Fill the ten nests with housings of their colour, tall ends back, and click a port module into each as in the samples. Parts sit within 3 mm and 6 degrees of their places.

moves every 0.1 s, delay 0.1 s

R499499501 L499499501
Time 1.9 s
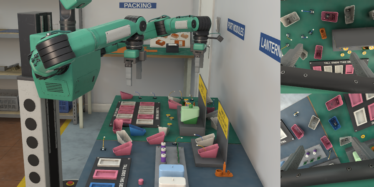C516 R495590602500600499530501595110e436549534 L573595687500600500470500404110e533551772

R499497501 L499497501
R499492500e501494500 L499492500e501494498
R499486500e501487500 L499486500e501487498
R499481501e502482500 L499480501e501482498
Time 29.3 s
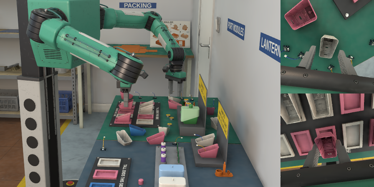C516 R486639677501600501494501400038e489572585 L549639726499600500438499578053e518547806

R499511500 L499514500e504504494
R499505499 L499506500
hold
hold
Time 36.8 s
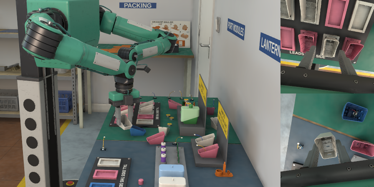C516 R487627592500600501591499542038e428539528 L489627664501600500493500400053e536569743

R515487538500538500500e540499514 L546490533500504500500e501478552
R516493540500543501500 L550494535500505501500
R515496539500545501500 L550496535500506500500
R513498537500546500500 L550498535500506500500
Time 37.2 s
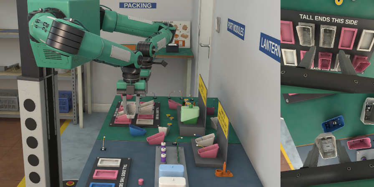C516 R493622607500600500599500485038e444538533 L510623679500600500486500401053e536560765

R513500536500545500500e536508520 L550500534500506500500
R513500536500546500500e536508523 L549503534500505500500
R514500537500546500500e534511524 L549506534500505500500
R514501537500544500500e532512525 L542510530500504500500
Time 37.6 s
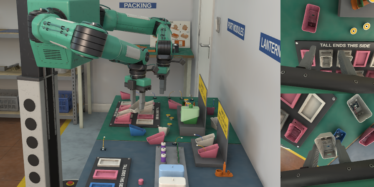C516 R500622623500600499566500425038e460541542 L533624694500600500478500403053e531554784

R515503538500543500500e532513528 L534513524500503499500
R513508535500538499500 L521515515500502499500
R511512529500530499500 L510514507
R507513519501520500500 L503508502
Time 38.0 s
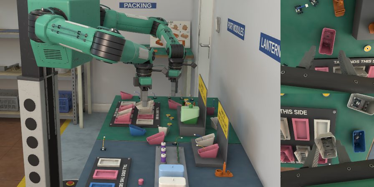C516 R506625639500600499511499401038e474547554 L546631703500600500474500404053e527554792

R503512510501512500500
R500508503500506499500
R499502500500502499500 L498499499
L498499499500501500500
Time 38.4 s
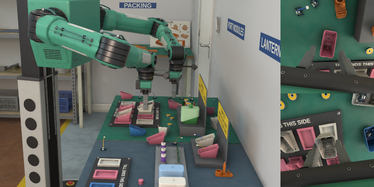C516 R508630643500600500495500400038e478553560 L547632703500600500474500404053e526555792

hold
L499499500
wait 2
L499499499
R498500498 L499499498
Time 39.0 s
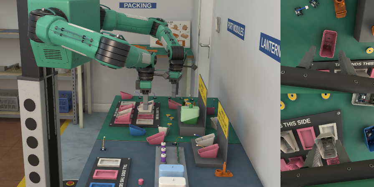C516 R508630643500600500495500400038e478553559 L547632703500600500473500404053e526555792

hold
L498499499
hold
hold
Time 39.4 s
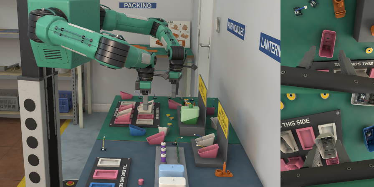C516 R508630643500600500495500400038e477553559 L546632703500600500473500404053e527555792

R499509498500501500500 L499506500
R500520497500501499500 L500514499
R500525497 L500521499e502508493
R499524499 L499523500e502507493
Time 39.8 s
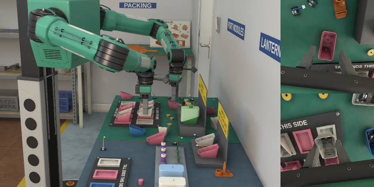C516 R508636642501600500494500400038e477555559 L547636702500600500473500404053e527557791

R498518500 L499518500e501508494
R499511500 L499512500
L498506500
hold
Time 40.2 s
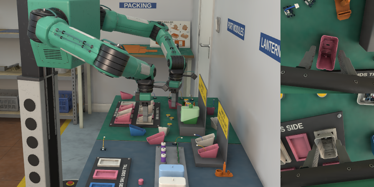C516 R508643642501600500494500400038e476560560 L547644702500600500473500404053e527560789

hold
hold
R499500499500500500515 L499499500501499500483
hold
hold
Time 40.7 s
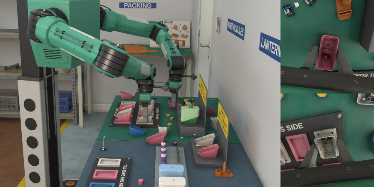C516 R508643642501600500494500400053e476560560 L546644702500600500474500404038e527560789

hold
R499494500 L499493500
R499485500 L499483500
R499476499e502483497 L499472499500501500500
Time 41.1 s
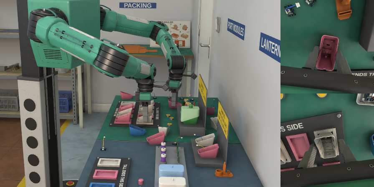C516 R508641642501600500494500400053e476560560 L547642703500600501474500404038e527560789

R499470497e501480496 L499464499500503500500
R501470489500499500500 L496463500500513500500
R503476478500498500500 L489470502500528500500
R505484465500496500500 L483479503500540500500
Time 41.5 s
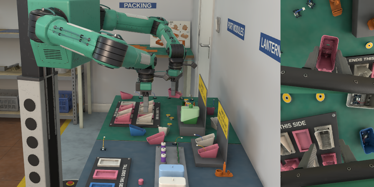C516 R509629639501600500495500400053e476552557 L545628703500600500459500409038e527554792

R507490454500495500500 L480486503500546500500e498490507
R509494446500494500500 L478491504500548500500e498491506
R509497443500493500500 L478495504500548500500e498493505
R509500443499493500500 L479497504500548501500e499494502
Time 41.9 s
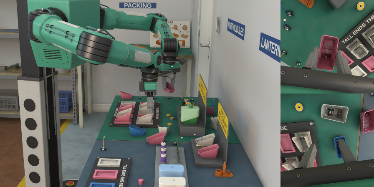C516 R512625618501600500503500400053e464547546 L537622705501600500410501457038e526549795

R509503445499494500500 L480498504500549501500e499494503
R508506452500495500500 L480499504500549500500e499495503
R506510460500496500500 L480499505500549500500
R504512473 L480500504500548500500
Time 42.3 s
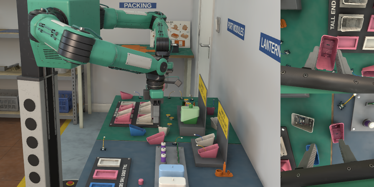C516 R516628595500600500512500401053e451545537 L528622706500600500405500530038e525546797

R502512486499499500500 L479501504500548500500
R500510495 L479503505499548501500e499496502
L479505505499547501500
L480508505500544500500
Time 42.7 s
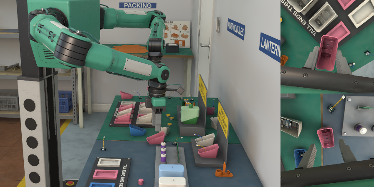C516 R517633589500600500514500401053e448547536 L519623708500600500450500586038e524545799

L482511504500538500500
L487512503500528500500
L493511501500519500500
L497508501500511500500
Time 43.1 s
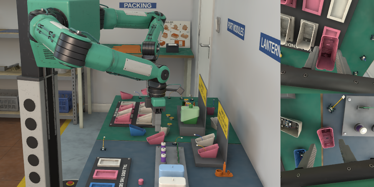C516 R517633589500600499514500401053e448547536 L513628710500600500499500600038e524546798

hold
hold
hold
R499506500 L499509502499500499500
R499514501 L500519503498499499500e498507502
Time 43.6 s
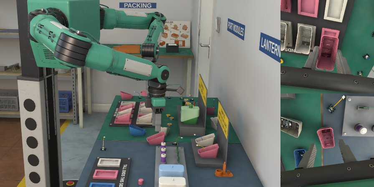C516 R517633589500600499514499401053e448547536 L513630710500600500506500600038e524547798

R500520501 L500524503499499499500
R499523501501500500500 L500523501
R499520500 L499518500
R499513500 L498511500
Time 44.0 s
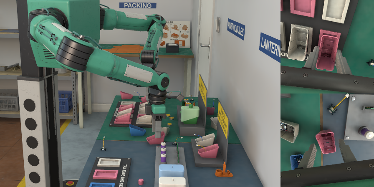C516 R517641589500600500514500401053e450551537 L513640711501600498505501600038e524552798

R499505500
hold
hold
hold
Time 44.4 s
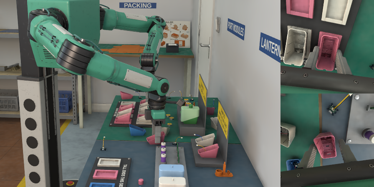C516 R517645589500600500514500401053e450553537 L513642710501600498505502600038e524553797

hold
R500499501
hold
R499499501
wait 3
R499499501500500500483 L500500501500500500515
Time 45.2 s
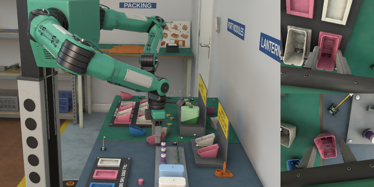C516 R517645589500600500514500401053e450553537 L513642710501600498505502600038e524553797

hold
hold
R500499500
hold
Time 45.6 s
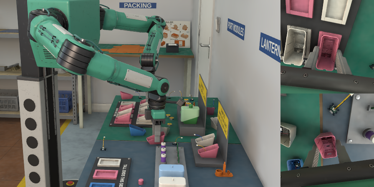C516 R517645590500600500514500401038e450553538 L513642711501600498505501600048e524553797

L499500500
R499494500e502494500 L499495500
R499484500 L499486500
R499473500 L498476499
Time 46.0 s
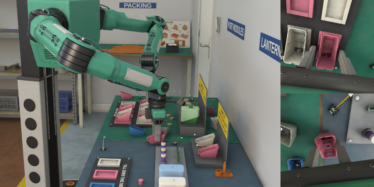C516 R517644590500600500514501401038e450552537 L513642711501600498505501600053e524553798

R498464501 L497470497500502500500
R494462503500503500500 L494470491500504500500
R486468507500508500500 L488475482501507501500
R474476513500516500500 L484483475501509501500e518494468
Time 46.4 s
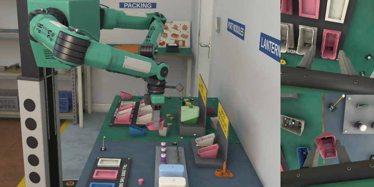C516 R516628590500600500510500400038e448546535 L511629708501600498509501600053e524548798

R463484519500523500500 L482490471501509501500e520497464
R455491523500528501500 L484495475501508500500e517499466
R452496525500531501500 L488498482500505500500
R454499525500528501500 L492499490
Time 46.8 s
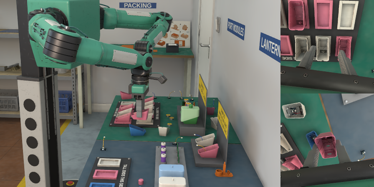C516 R499622599500600500473500404038e441543532 L504625696500600500522500598053e532546783

R460500522500522501500e494505498
R470499517500515501500e498501499
R479499511500509500500
R488500506500505500500
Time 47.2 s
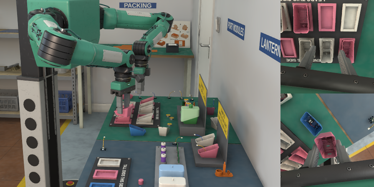C516 R484622608500600500446500416038e438545531 L503625695500600500522500597053e534547780

R495500503
hold
R499499501
hold
R499499500 L499499500
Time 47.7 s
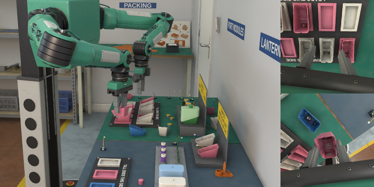C516 R482622609500600500444500417038e437546531 L503625695500600500522500597053e533547780

B500500501
B500500507
B499500520
B499500534
B498500546
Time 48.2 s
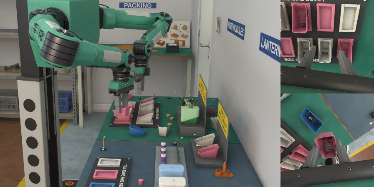C516 R483622610500600500445500417038e441546532 L503625696500600500521500598053e531547783

B498500556
B498500564
B498501569
B497501572
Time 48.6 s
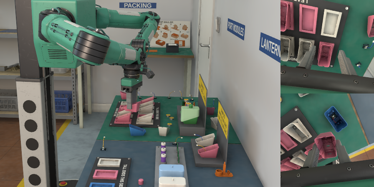C516 R495622625500600500461500408038e466546540 L499625714500600500503500600053e513547803

B497500571
B498500567
B498500560
B498500551
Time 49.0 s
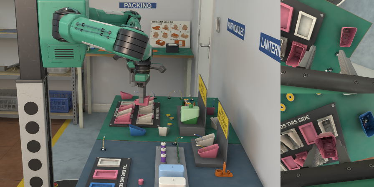C516 R506622647500600500482500402038e496546558 L491625734500600499481501598053e484547824

B499500540
B499500528
B499500513
hold
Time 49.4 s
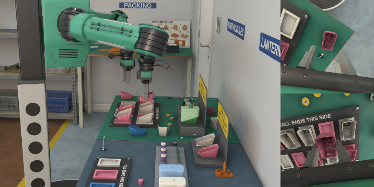C516 R510622660500600500494500400038e512546570 L484625745500600499469501595053e466547833

hold
hold
hold
hold
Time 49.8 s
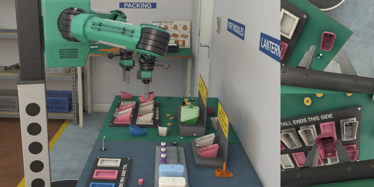C516 R510622660500600500495500400038e512546571 L483625745500600500468500595053e465547834

R498508498 L500506500
R498519496501501499500 L500514500
R499530496502501499500 L500524500500501500500
R499535498 L501529500
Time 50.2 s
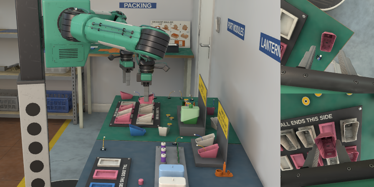C516 R510626660501600500494500400038e511548570 L484628745500600500468500595053e465549833

R499531500 L500529500
R499524501e503509505 L499526501
R499516500 L499519501
R498509500 L499512500
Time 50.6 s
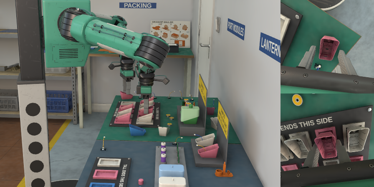C516 R510639659501600502494502400038e511554571 L484640745500600500469500595053e466556832

L498505499
R499500500 L499501500
hold
hold
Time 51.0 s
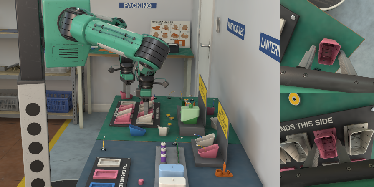C516 R509643659501600502494502400038e511555572 L484645745500600499469501595053e466558831

hold
hold
hold
L499499501
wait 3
R500500500500500500515 L500499500500500500483
hold
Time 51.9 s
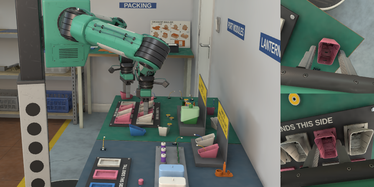C516 R509643659501600502494502400038e511555572 L484645745500600499469501595053e465558831

hold
hold
R498494500 L498494500
R499484500 L498484500
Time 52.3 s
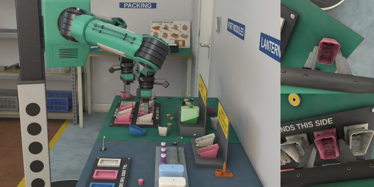C516 R510643659501600501494502400053e511556572 L484644745500600499469501595038e465558831

R499474500500499500500 L499472500
R499466500500497500500 L499464499500499500500
R499457500500493500500e499478494 L500464494501491500500
R499449500500488500500e499472495 L500470486501479500500e512490493
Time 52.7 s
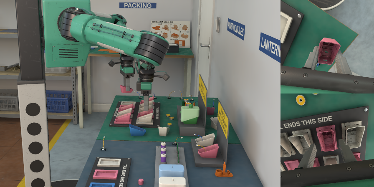C516 R510632659501600502496502400053e511551570 L484633745500600499469501595038e465552833

R500444500500484500500e498471495 L500478478500468500500e518498484
R499441500500480500500e497471495 L501486471500459500500e522508479
R499443500500478500500e497473497 L501492468500454500500e524512475
R499448500499478500500e498476498 L502495470500453500500e521515475
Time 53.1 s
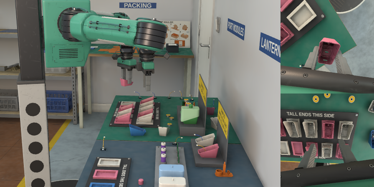C516 R510608659501600502520502402053e509538567 L485623736500600500429500571038e472551827

R502455499499480500500e498480500 L501497471500452500500
R507464498500483500500 L500499472500452500500
R518472495500483500500 L500500472500452500500
R530479490499480500500 L501500473500452500500
